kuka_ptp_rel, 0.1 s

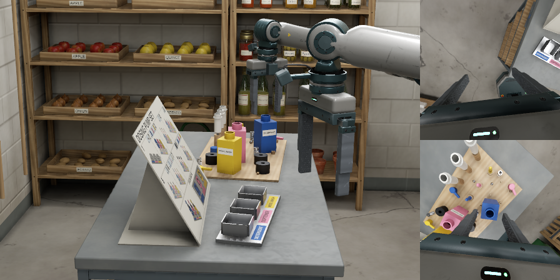R joints 115 103 -102 115 -90 103 -80, 344 -628 150, 0 0 -100, -100 -3 0, 74. L joints 107 42 -95 82 -79 98 -140, 674 310 254, 0 0 -100, 0 -100 0, 128. Torso joints 710. Base. Camera 1323 1401 679, -35 -90 -27, -93 36 0

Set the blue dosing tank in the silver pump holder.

R: PTP_REL {A1 -0.09, A2 0.02, A3 -0.14, A4 0.00, A5 -0.09, A6 -0.21, A7 -0.03}
